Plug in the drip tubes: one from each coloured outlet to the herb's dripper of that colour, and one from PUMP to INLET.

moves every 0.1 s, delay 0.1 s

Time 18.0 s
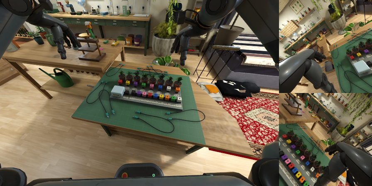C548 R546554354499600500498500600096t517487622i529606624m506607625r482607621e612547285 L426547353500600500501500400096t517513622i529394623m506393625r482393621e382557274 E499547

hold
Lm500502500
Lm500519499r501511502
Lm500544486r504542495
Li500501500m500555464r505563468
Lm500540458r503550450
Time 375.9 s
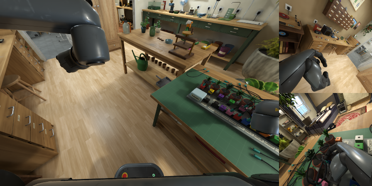C548 R669618317537543582582527449000t513537606i525555610m506545564r486543556e621523241 L437551342479540589590473533005t517469608i525439609m506456575r487460566e401502268 E499547

R502517495
R502519495
R502519494
R502518493
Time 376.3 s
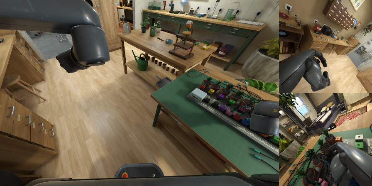C548 R669618317538542582582526449000t511537606i525554609m506545564r486543556e622524241 L438551342479540589590473533005t517469608i525439609m506456575r487460566e402502268 E499547

L506499502
hold
R502517494
R501512495
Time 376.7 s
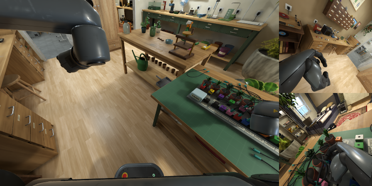C548 R669618317538542582582527449000t511537606i525554609m506545564r486543556e622524241 L438551342479540589590473533005t517469608i525439609m506456575r487460566e402502268 E499547

R501506496
R501505496
L501499499
R501506496 L500499499
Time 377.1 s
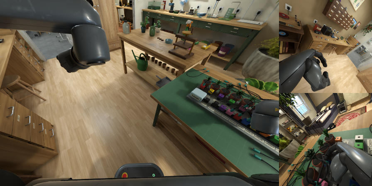C548 R668618316537544582581527449000t511538606i525554609m506545564r486543556e620523240 L438551342479540589590473533005t517469608i525439609m506456575r487460566e401502268 E499547

hold
hold
R504506496
R507506496
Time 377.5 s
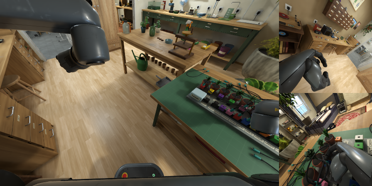C548 R668618317537543582581527449000t511538606i525554609m506545564r486543556e620523240 L437550342479540589590473533005t517469608i525439609m506456575r487460566e401502268 E499547

R507509495
R506512495
R506515495
R506518494
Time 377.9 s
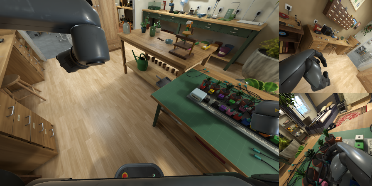C548 R670618317537543582582527449000t511537606i524553609m506545564r486543556e622524241 L438551342479540589590473533005t517469608i525439609m506456575r487460566e402502268 E499547

R505520494
R505522494
R505522493
R505521492498501502500 L507499502
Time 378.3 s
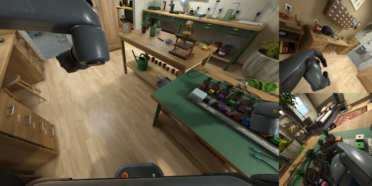C548 R670619317538542583582527449000t510536606i524552608m506545564r486543556e623525241 L438551342479540589590473533005t517469608i525439609m506456575r487460566e402502268 E499547

hold
hold
R503514494
R502507495
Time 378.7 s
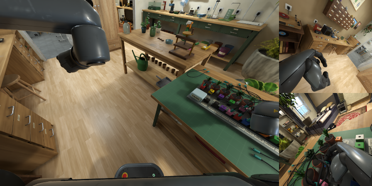C548 R670619317538543582581527448000t510536606i524552608m506545564r486543556e622524241 L438551342479540589590473533005t517469608i525439609m506456575r487460566e402502268 E499547

R502506496
hold
R502506496 L501499499
hold
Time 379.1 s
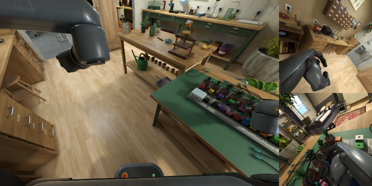C548 R669618317537544582581528448000t509537606i524552608m506545564r486543556e621523240 L438550342479540589590473533005t517469608i525439609m506456575r487460566e401502268 E499547

Ri499478480
Rt511521489i499484487m500499502r500499502
R503505496t508507497i500498496m500500506r500499505
Rt508496501i501509500m500499510r500500507
R503504497t508494501i501510500m500500509r500500507
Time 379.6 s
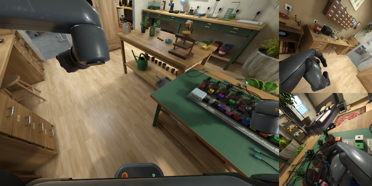C548 R669619316538544582581527448000t513535606i525556608m506544570r487542561e620523241 L437550342479540589590473533005t517469608i525439609m506456575r487460566e401502268 E499547

R502503500t506495501i501508500r500499505
R500500502t503496501i500503500m500500502r500498504 L499500500
R500498502t500499501i500500501r500499503
R500498502r500499502
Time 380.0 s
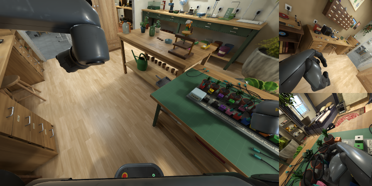C548 R669619316538544581581527448007t519530608i525563609m506544575r487540567e620523240 L437550342479540589591473533005t517469608i525439609m506456575r487460566e400502267 E499547

Rt499504499i500499499r500500499
Rt499501500i500499500r500500499
hold
hold
R501499498496499502500 L501500500
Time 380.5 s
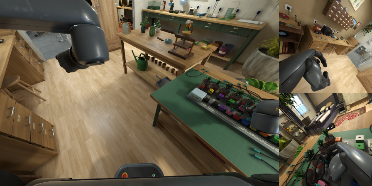C548 R669619317538544581581527448005t517531608i525561609m506544575r487540567e620523240 L437550342479540589591474533005t517469608i525439609m506456575r487460566e400502267 E499547

R501498497493499504500
R501497498492499505500
R500498499492499505500
R500499499495499503500
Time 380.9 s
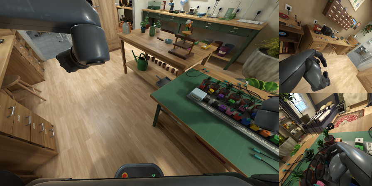C548 R669618316534554577580527446005t517531608i525561609m506544575r487540567e618519240 L437550342479540589591474533005t517469608i525439609m506456575r487460566e400502268 E499547

R500500500498499501500
R500500500
hold
hold
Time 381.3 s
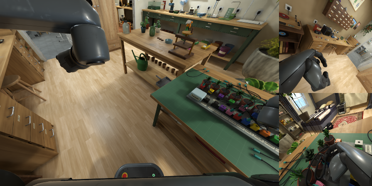C548 R669618315532557576580527446005t517531608i525561609m506544575r487540567e617519240 L437550342479540589591474533005t517469608i525439609m506456575r487460566e400502268 E499547

Rt500504500i500495500
hold
Rt500504500i499495500
Rt500499500i500499500
Rt501505497i500493496m500500499r500500499
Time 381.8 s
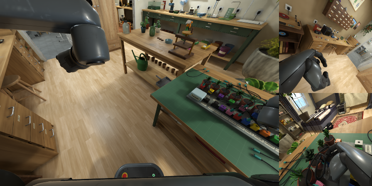C548 R669618315532557576580527446000t517534608i525557610m506544575r487540567e617519240 L437550342479540589591474533005t517469608i525439609m506456575r487460566e400502268 E499547

Rt502512493i499488492m500500497r500500497
Rt503517491i499484489
Rm500500497r500500497
Rt502513494i499487493m500500497r500500497
